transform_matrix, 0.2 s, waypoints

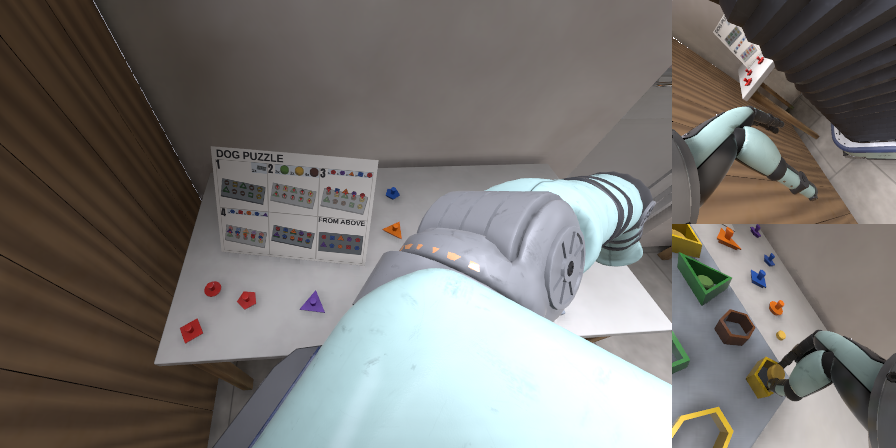R -171 -708 817, 0 0 -100, 83 -55 0, 8, tips 13 25 104, 13 54 105, 6 37 53. L 67 330 814, 0 0 -100, -62 79 0, 81, tips 13 10 103, 18 -89 104, 3 -90 105. Base. Head -55 52. Camera 46 -63 1475, 33 -50 -80, -82 -57 2
right matrix: 0.554 0.833 0.000 -0.171 0.833 -0.554 0.003 -0.708 0.002 -0.002 -1.000 0.817; gripper: 0.008; thumb: 0.013 0.025 0.104; index: 0.013 0.054 0.105; middle: 0.006 0.037 0.053
left matrix: -0.786 -0.618 0.003 0.067 -0.618 0.786 0.000 0.330 -0.002 -0.002 -1.000 0.814; gripper: 0.081; thumb: 0.013 0.010 0.103; index: 0.018 -0.089 0.104; middle: 0.003 -0.090 0.105
base: 0.000 0.000 0.000
head: -0.958 0.908

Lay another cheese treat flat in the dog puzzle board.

right matrix: 0.554 0.833 0.000 -0.171 0.833 -0.554 0.003 -0.708 0.002 -0.002 -1.000 0.816; gripper: 0.010; thumb: 0.013 0.024 0.104; index: 0.013 0.055 0.105; middle: 0.006 0.037 0.054
left matrix: -0.787 -0.617 -0.001 0.067 -0.617 0.787 -0.010 0.330 0.007 -0.007 -1.000 0.814
head: -0.952 0.907
